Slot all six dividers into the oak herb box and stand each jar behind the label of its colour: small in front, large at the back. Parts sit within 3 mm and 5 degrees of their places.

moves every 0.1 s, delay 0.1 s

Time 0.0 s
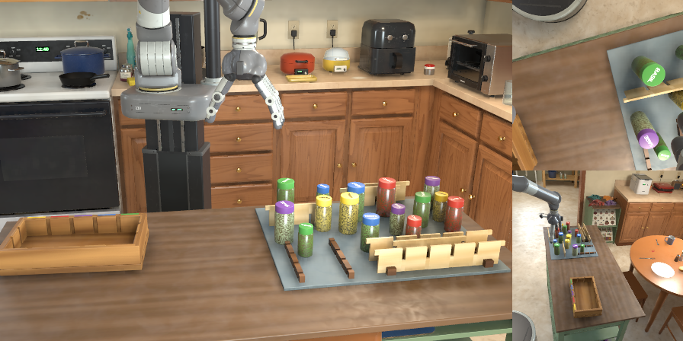C520 R492599605500600500599500485152t500408676i530590678m500590678r470590678e429488668

hold
B500500502
B499500508
B499500516
B499500525
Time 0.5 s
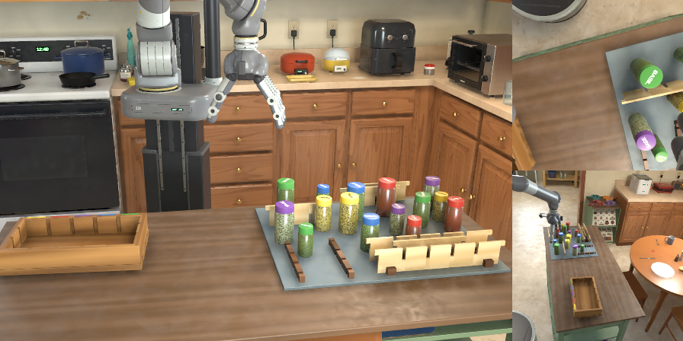C520 R494599606500600500599500486152t500408676i530590678m500590678r470590678e429488668

B498500533
R501500501 B497500540
B497500546
B496500553
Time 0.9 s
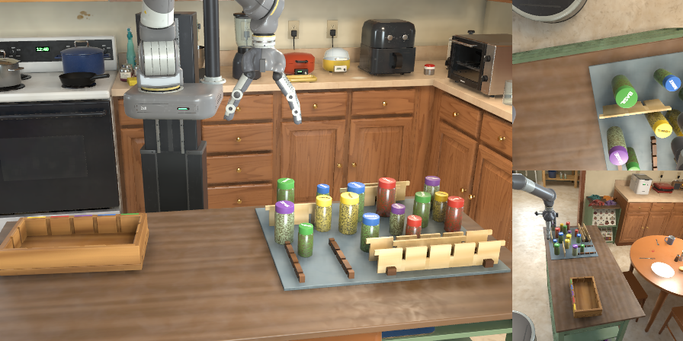C520 R506599616500600500600500497152t500408676i530590678m500590678r470590678e435488670

B496500559
B496500564
B495500568
R500500500 B494500573
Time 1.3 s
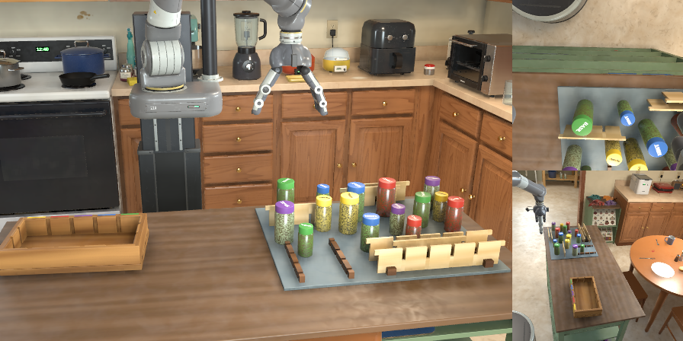C520 R525599636500600500599500516152t500408676i530590678m500590678r470590678e444488675

B495500576
B495500578
R500500500 B494500580
B494500581
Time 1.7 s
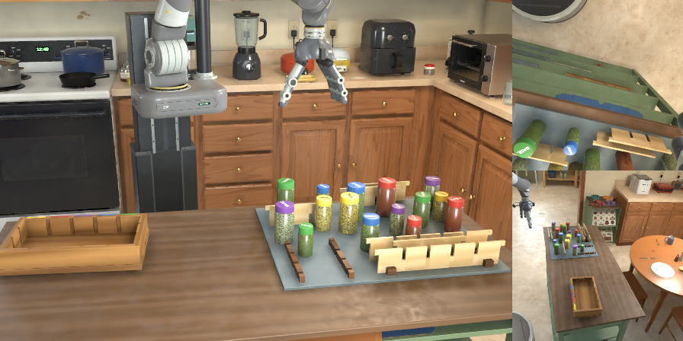C520 R542600665500600500592500539152t500408676i530590678m500590678r470590678e454488684

B494500581
B494500580
B495500579
B495500577
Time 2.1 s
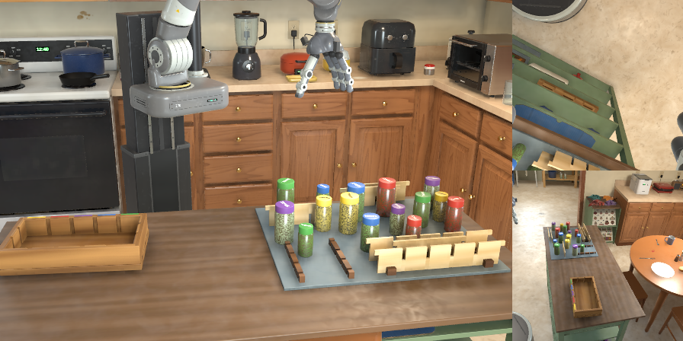C520 R552600699500600500580500560152t500408676i530590678m500590678r470590678e462488696

B495500574
B495500570
B495500564
B495500559
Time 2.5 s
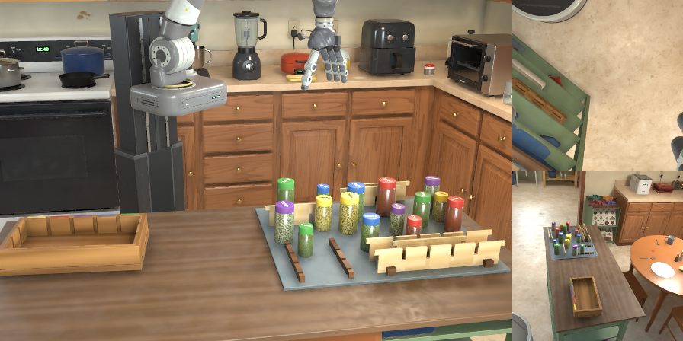C520 R554600731500600500564500576152t500408676i530590678m500590678r470590678e467488708

R500499499 B496500553
B497500547
R500500499 B497500539
B498500532
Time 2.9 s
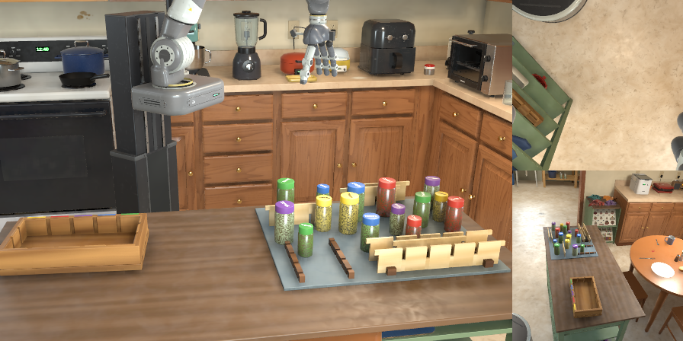C520 R551599754500600500552500586152t500408676i530590678m500590678r470590678e469488718

R500500499 B498500525
B499500517
R500500498 B499500508
B503500499
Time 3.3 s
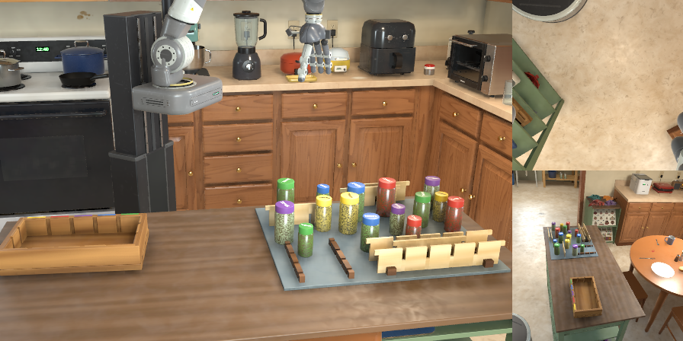C520 R549599763500600500545500589152t500408676i530590678m500590678r470590678e469488722

B512500490
B524499479
B536499468
R503501497 B547498460
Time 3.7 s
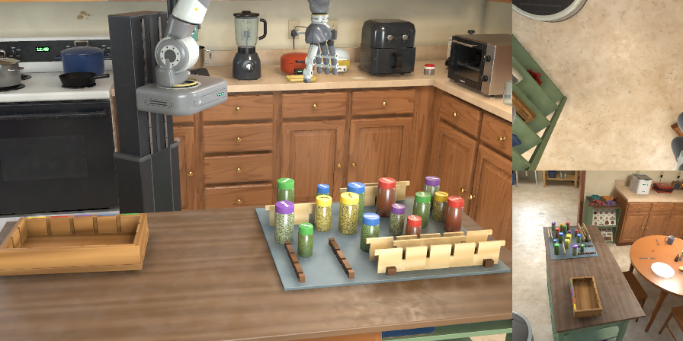C520 R556599754500600500549500587152t500408676i530590678m500590678r470590678e473488718

B554498454
R501500498 B559497451
B561497450
B560497452
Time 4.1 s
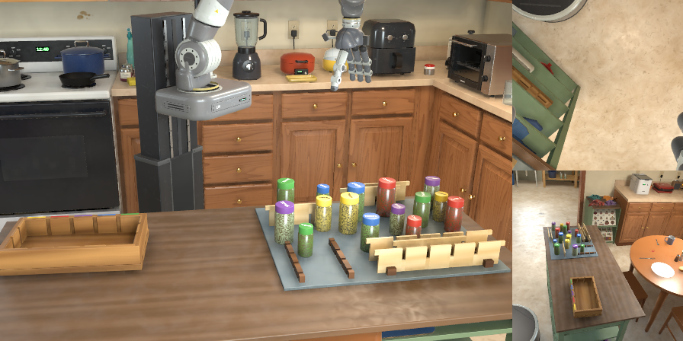C520 R579599721500600500561500579152t500408676i530590678m500590678r470590678e491488699

B556497456
B550498461
B541499469
B530499477
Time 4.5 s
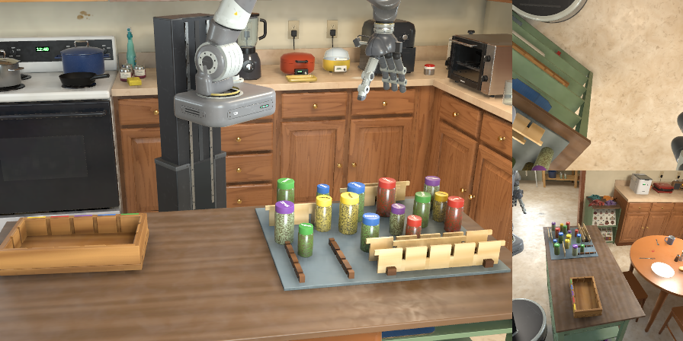C520 R597600687500600500571500570152t500408676i530590678m500590678r470590678e507488675

B517499485
R498499503
hold
hold
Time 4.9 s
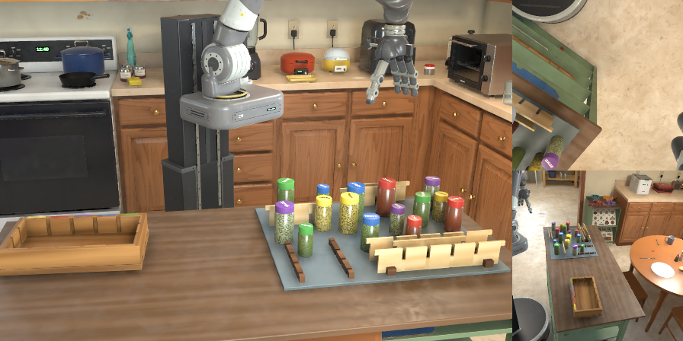C520 R601600678500600500574500568152t500408676i530590678m500590678r470590678e512488667

hold
hold
hold
hold
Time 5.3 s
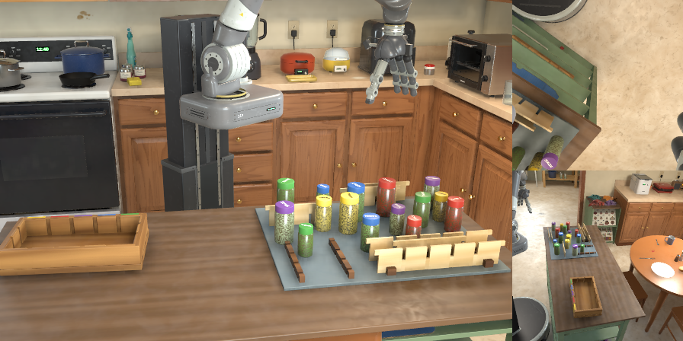C520 R600599678500600500573500568152t500408676i530590678m500590678r470590678e512488667

hold
hold
Ri500501499r500501499
Ri500509496r500509496
Ri500517491r500517491
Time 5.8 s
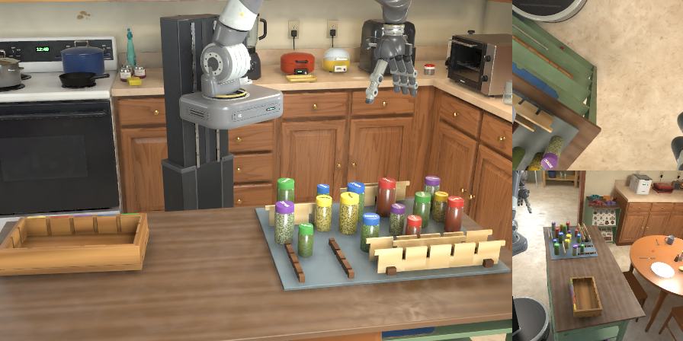C520 R600599678500600500573500568152t500408676i530590678m500590678r470590678e512488667

Ri500527485r500527485
Ri500520488r500520488
Ri500516489r500516489
Ri500510492r500510492
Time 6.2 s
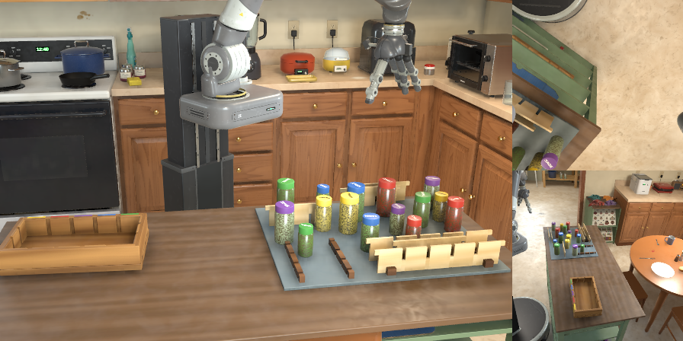C520 R600599678500600500573500568152t500407676i530615665m500590678r470615665e512488667

hold
hold
R501502491500502500500t500507500m500494500
R503505480501504500500t500512500m500488500
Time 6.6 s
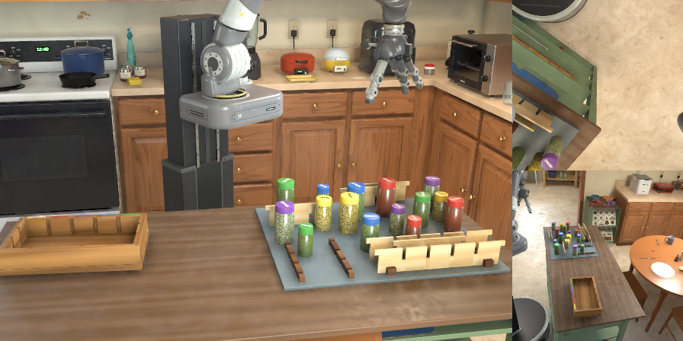C520 R600599678500600500573500568152t500407676i530623658m500590678r470623658e512488667

R507508466501508500500t500511500m500489500
R509511455502514500500t500510499m500490499
R510514445503520500500t500508499m500489499
R511515439503525500500t500507500m500489500
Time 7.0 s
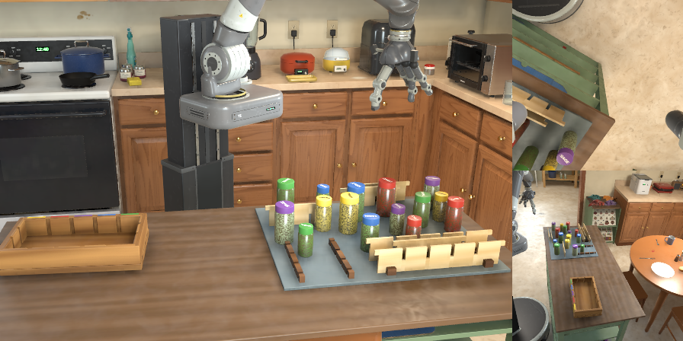C520 R603603664500600502582499557134t500420676i530623658m500577678r470623658e515490662

R511516437503530500500t500506500m500488500
R512516437504533499500t500507500m500487500
R512516438504534498500t500507500m500488500
R510515439503536498500t500508499m500488500
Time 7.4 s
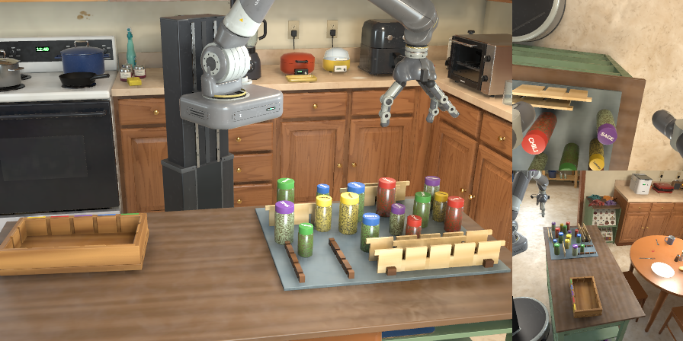C520 R609610637502600507599497516111t500428676i530623658m500562678r470623658e521497651

R510515440503537497500t500508499m500488500
R510515442503536496500t500509500m500488500
R510515442502536495500t500509500m500488500
R511514441502537495500t500510500m500488500
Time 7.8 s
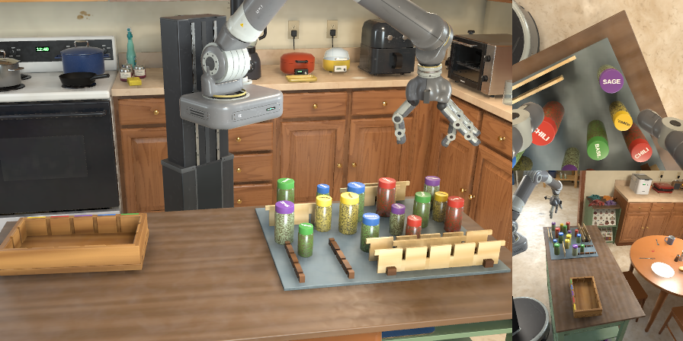C520 R614617610509599510592495461088t500437676i530623658m500548678r470623658e526506640

R511515441501536495500t500510500m500488500
R512516440500535495500t500510500m500488500
R512516439500532495500t500512500m500488500
R512517440499529495500t500512500m500488500
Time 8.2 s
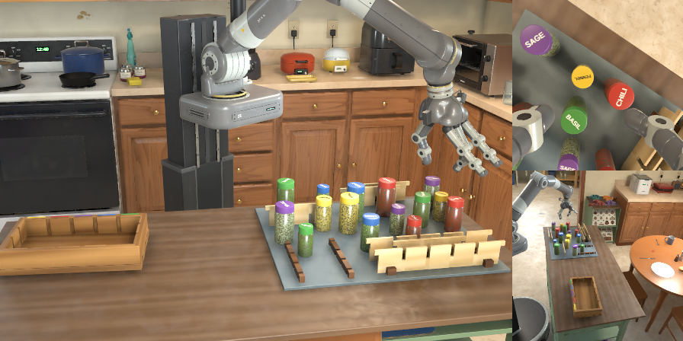C520 R619624583519598504556492418063t500447676i530623658m500534678r470623658e531516632

R512518442498525496500t500512500m500495500
R512518447498520496500t500512500m500495500
R510516459499513497500t500512500m500496500
R506514471499507498500t500512500
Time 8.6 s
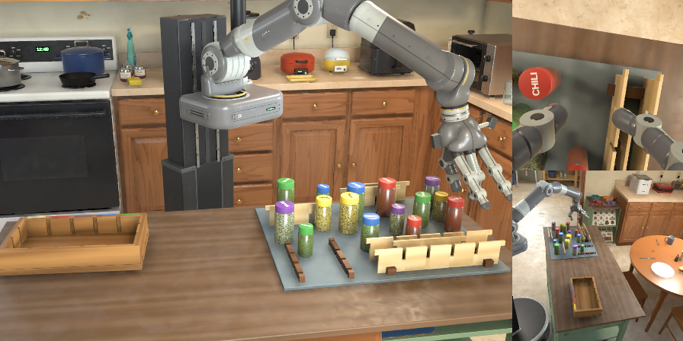C520 R624632557524597495521490403040t500460676i530623658m500524678r470623658e538533623

R504510483498504498500t500512500
R503507492t500502499i500501499m500495499r500501499
Rt500508497i500498501m500486495r500498501
Rt500502500i500501499m500499500r500501499
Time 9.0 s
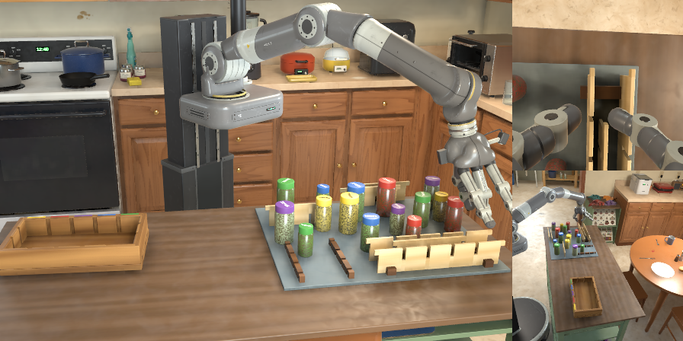C520 R626637548525596493513489401024t500473676i530623658m500520678r470623658e540543619

R500500500500500500500t500508499i500501499m500493498r500501499
Rt500500501i500505495m500508502r500505495
Rt500502501m500506502
R500501500t500500501i500505496m500507502r500505496
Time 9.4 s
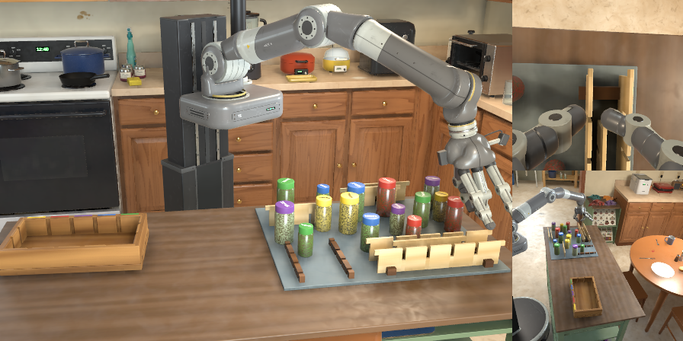C520 R626637548525596493513489401013t500477675i530620661m500513676r470621661e540544619

R500508501
R500518501
R500528501
R500532500
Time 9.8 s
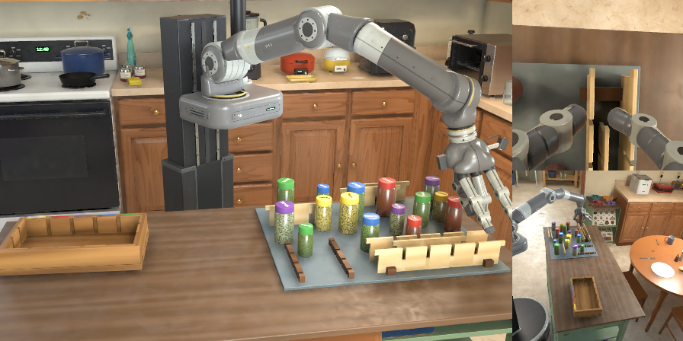C520 R626641548525596493513489401019t500477676i530623659m500520678r470623659e541545619

R499526500
R500516500
hold
R500501501
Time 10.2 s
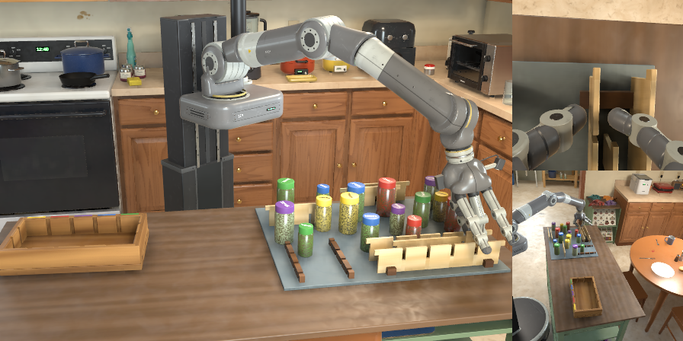C520 R626652548525596493513489401019t500477676i530623658m500520678r470623658e542551617

hold
hold
Rt500504500m500496500
Rt500505500m500495500
Rm500495500
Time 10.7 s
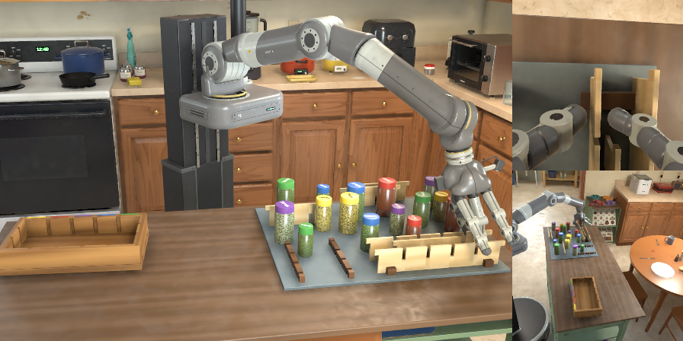C520 R626653548525596493513489401018t500478676i530623658m500520678r470623658e542551617

Rt500505500m500495500
Rt500505500m500495500
Rt500505500m500495500
Rt500505500m500495500
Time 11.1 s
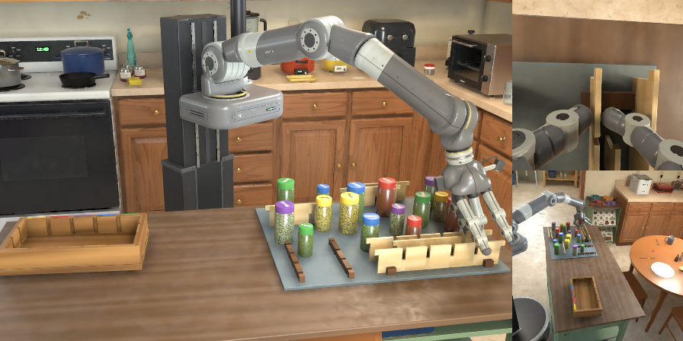C520 R626653548525596493513489401006t500484676i530623658m500513678r470623658e542551617

Rt500501500m500499500
Rt500507497i500499500m500487494r500499500
Rt500515493i500496503m500475487r500496503
R500499500t500521489i500493506m500468481r500493506
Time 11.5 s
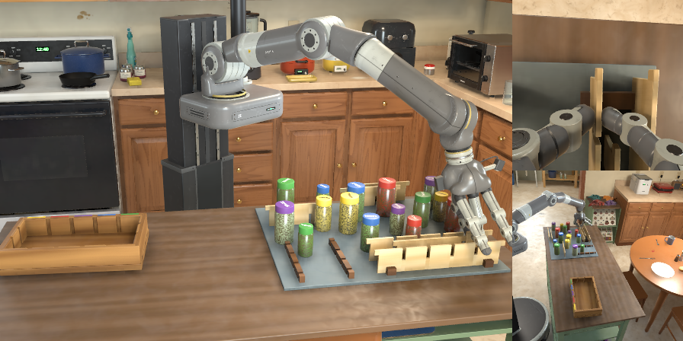C520 R626653548525596493513489401002t500486676i530623659m500511678r470623659e542551617

R500491500i500493505m500469482r500493505
R499481500i500495504r500495504
R496469500t500520490i500495503m500469483r500495503
R489461500i500494504r500493504
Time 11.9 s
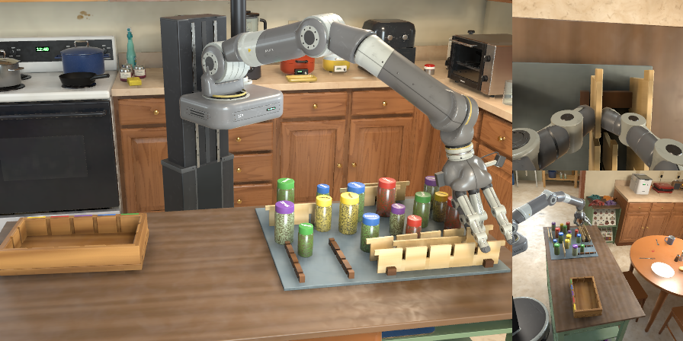C520 R626649548526596492513489401000t500487675i530612667m500510677r470612667e541548618

R474460500
R458465500i500494504r500493504
R445473500r500493504
R438482500501501501500
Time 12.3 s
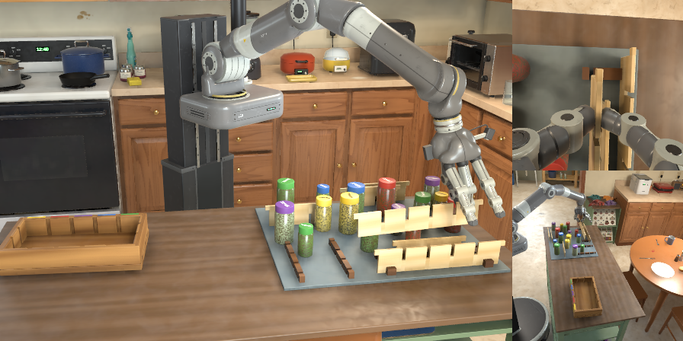C520 R615632548526596492513488402000t500487675i530606671m500510677r470605671e533531620

R436490500i500499500r500495502
R436494500501500502500
R435497500r500497501
R434499500500500502500i500497501r500496501e464478503
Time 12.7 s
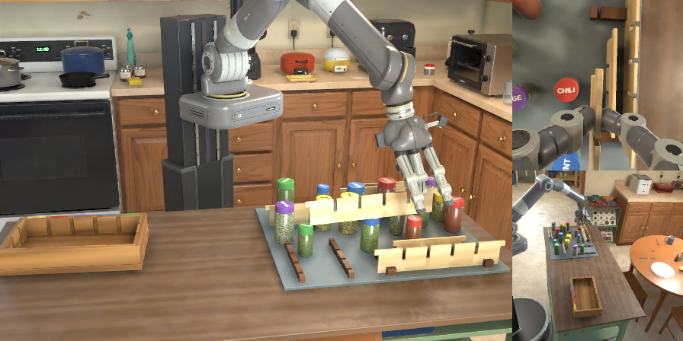C520 R587627548525596492512488401000t500487675i530603673m500510677r470598675e517513622

R434500500501501502500i500495502
R435500500501501502500
R436500500i500495502
R435500501501501502500
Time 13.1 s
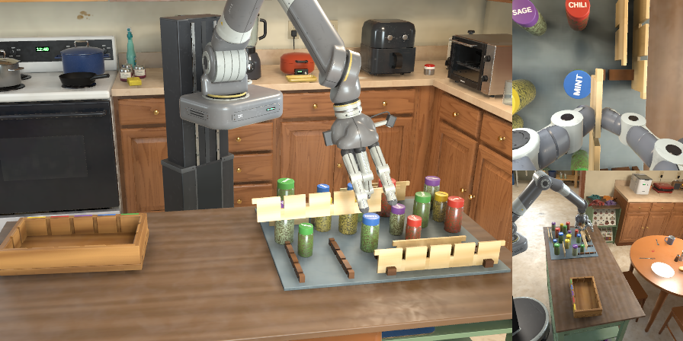C520 R558626547524597491511488401000t500487675i530599674m500510677r470594676e501504624

R435500500
R435500499500501502500
R435500500
R435500500
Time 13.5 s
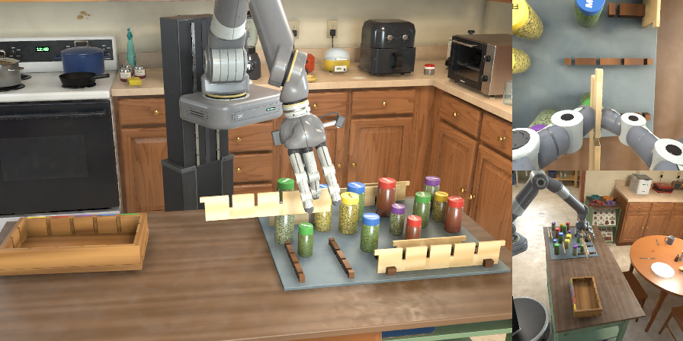C520 R529626547522597491510488401000t500487675i530596676m500510677r470594676e488499627

R435499500501501502500
R435499500
R436500500500501502500
R436500500
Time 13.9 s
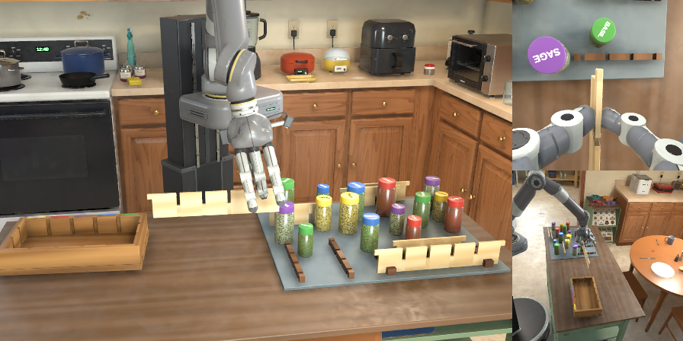C520 R500626547521597491509489401000t500487675i530596676m500510677r470594676e476496629

R436500500
R435500499500501501500
R435500499500501502500
R436500500501501502500
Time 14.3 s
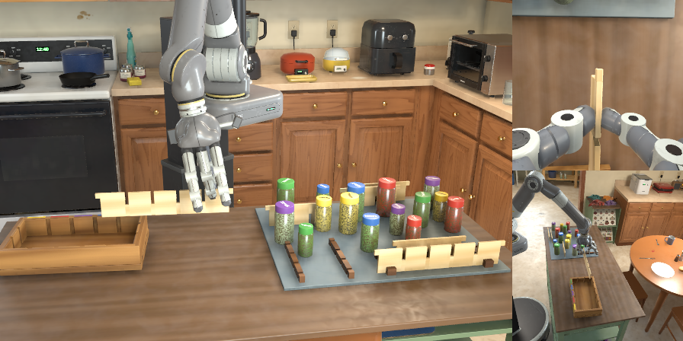C520 R471626546520598490509488401000t500487675i530596676m500510677r470594676e465497630

R436501500
R436503500500501501500
R438504500
R444506501
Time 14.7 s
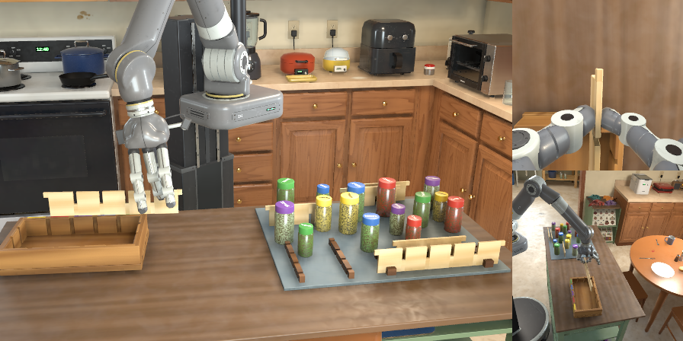C520 R442627546518598491508489401000t500487675i530596676m500510677r470594676e454500628

R457508500500500502500
R470509500
R483508500
R492506500
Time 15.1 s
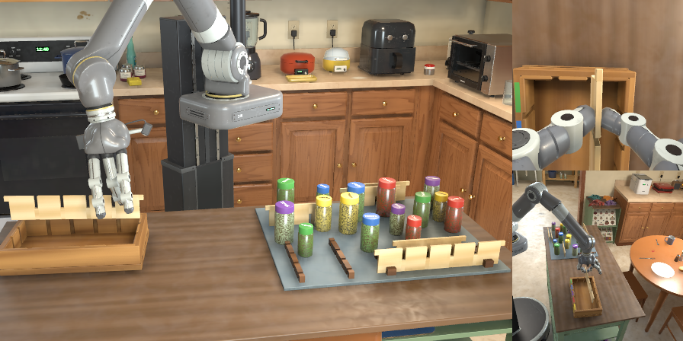C520 R422630546517598491508489401000t500487675i530596676m500510677r470594676e445505625

R498504500
hold
hold
hold
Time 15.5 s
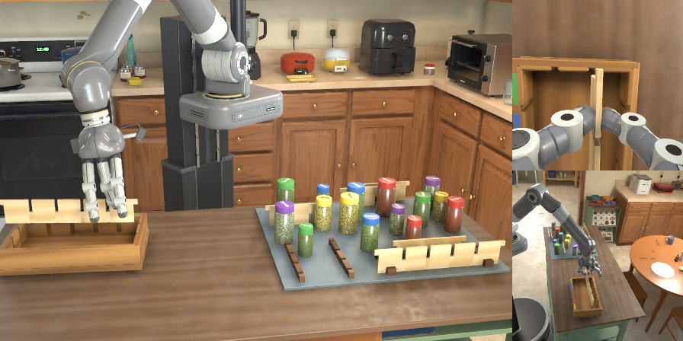C520 R420632546517598491508489401000t500487675i530596676m500510677r470594676e444506624

R502503501499500501500
R503507501
R502510500500500501500
R501512499
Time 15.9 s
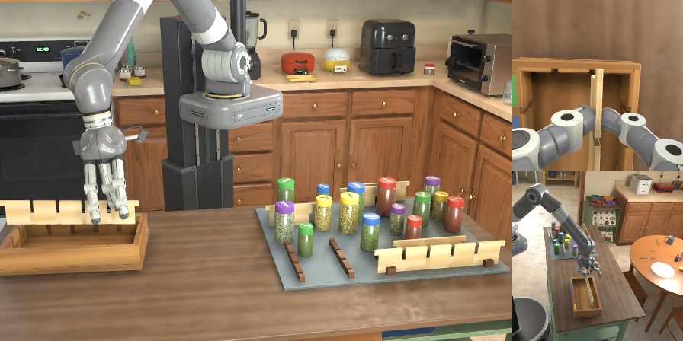C520 R420634546516598490508488401000t500487675i530596676m500510677r470594676e444506624

R500512500
R500510501
R501507500
R503505500
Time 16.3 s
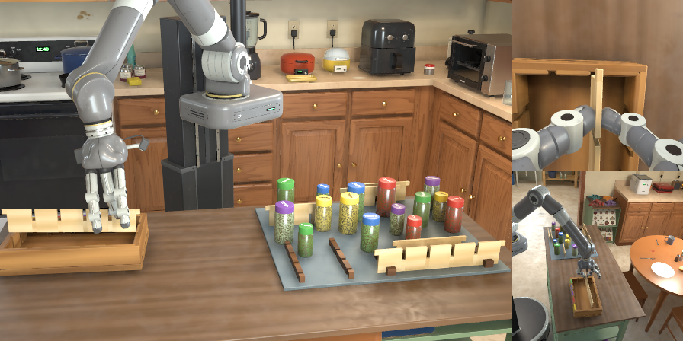C520 R421639546516598490508489401000t500487675i530596676m500510677r470594676e443509622

R503504500
R501503501500500499500
R499503501500500498500
R499504500500500498500
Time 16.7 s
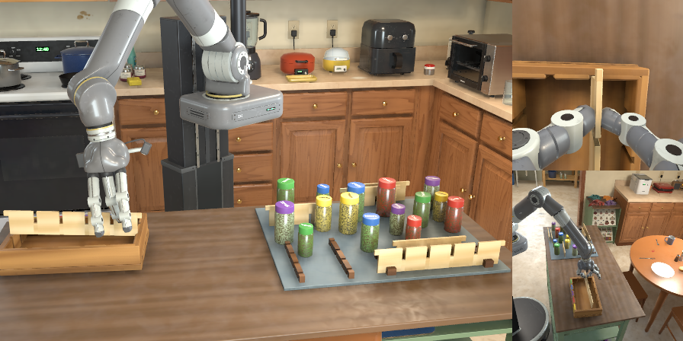C520 R421641546516598490508489401000t500487675i530596676m500510677r470594676e443510621

R499507500500500498500e490506499
R498510500
R498513500498501499500
R499513501495501499500
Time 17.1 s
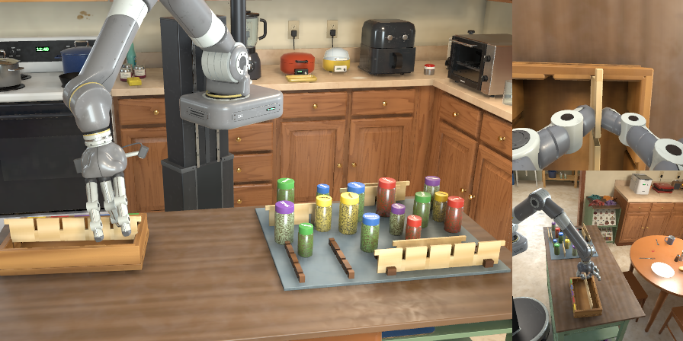C520 R421644546519598490507489401000t500487675i530596676m500510677r470594676e439512621

R499511501495501500500
R500508501496501500500
R500506500
R500504500499500500500
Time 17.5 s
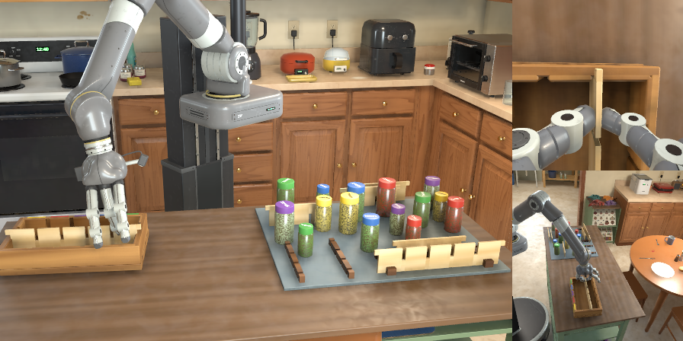C520 R420649546520597484506483402000t500487675i530596676m500510677r470594676e436513621

R500502500
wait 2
Rt500510496m500484493
Rt500499500m500499500
Rt500498500m500501500
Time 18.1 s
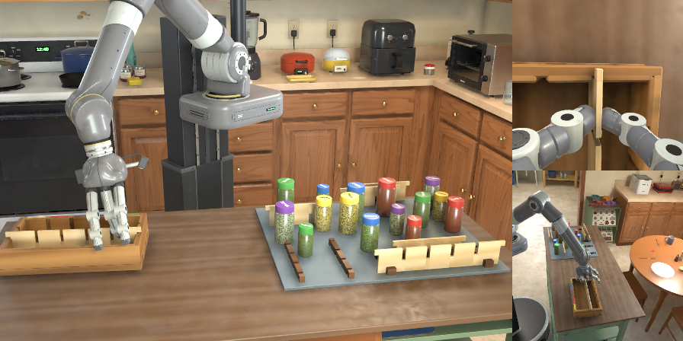C520 R420650546520597483506482402000t500487675i530596676m500510678r470594676e435514621

Rt500497500m500502500
Rt500497499m500503499
Rt500492500i500508496m500508499r500509496
Ri500516491m500508500r500519490
Rt500495501i500517490
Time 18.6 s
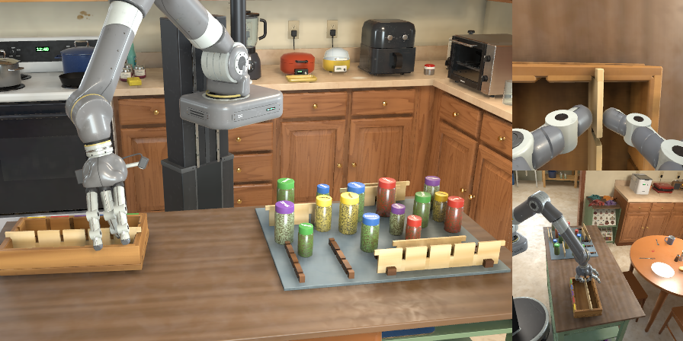C520 R420651546520597483506482402012t500481675i530599674m500516677r470598674e435514621

Ri500516489r500519488
Ri500512491r500514490
Ri500509493r500510492
Ri500506496r500504496
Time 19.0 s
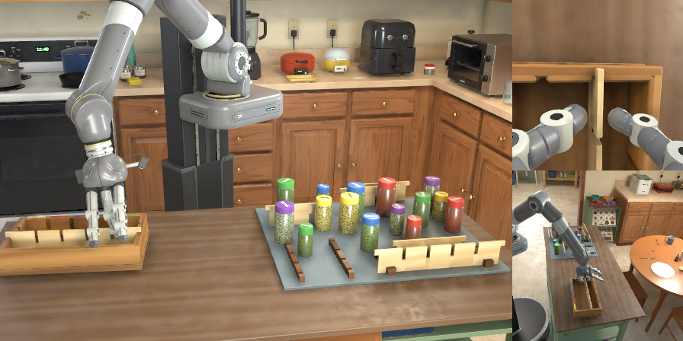C520 R420651546520597483506482402020t500477676i530618662m500520678r470622660e435514621

R500495500i500504497r500504496
R500486500i500503498r500503497
R506479499r500503497
R516475498r500503497
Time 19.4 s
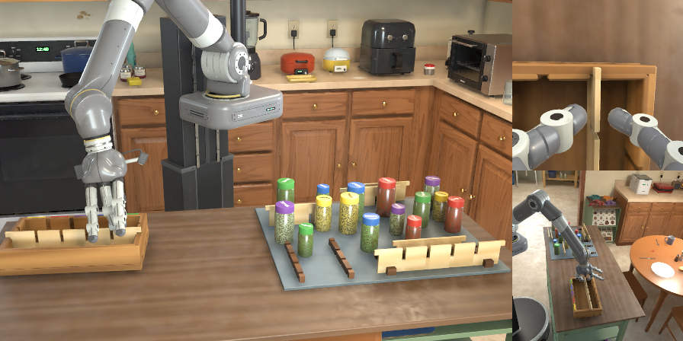C520 R420646546520597483506482402020t500477676i530624658m500521678r470620661e436512622

R531476496r500503497
R547480493501499501500r500503497
R559485492501499502500r500503497
R564490491501499502500r500503497
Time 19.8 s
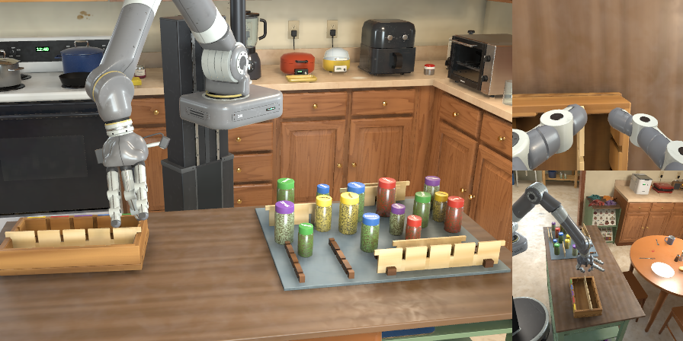C520 R437637544519597484506482402020t500477676i530624657m500521678r470618663e445505625

R564493491501499502500r500503497
R563495491501499502500
R564497491501499502500r500505496
R565498491500499503500r500506495
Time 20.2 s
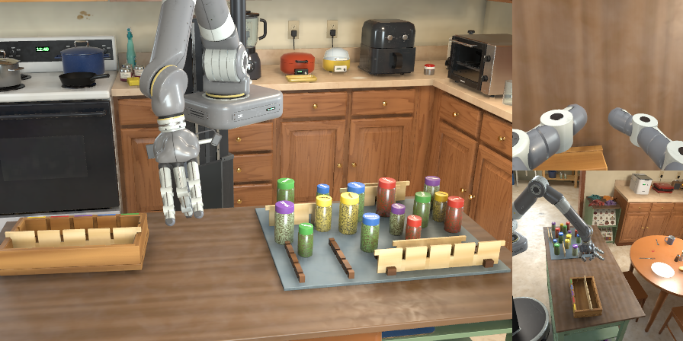C520 R465634540516598485508484402020t500477676i530624657m500521678r470615665e461501624

R564497491500498503500
R564497491501498503500r500505496
R565498491501499503500r500505496
R565499491500499503500r500505496
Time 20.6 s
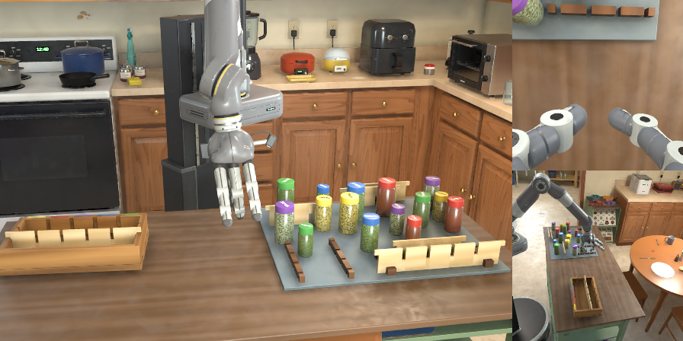C520 R494633537512598487511485402020t500477676i530624657m500521678r470620661e478502622

R565498491500499503500r500503497
R564498491500499503500
R564498491501498503500
R564498491501498503500
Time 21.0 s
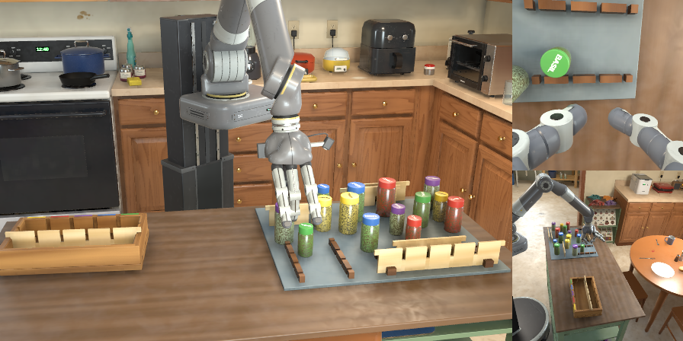C520 R523632533507599488513487402020t500477676i530624657m500521678r470624658e495506620

R565498491500499502500
R565499492500499502500
R562500491500499502500
R559501491
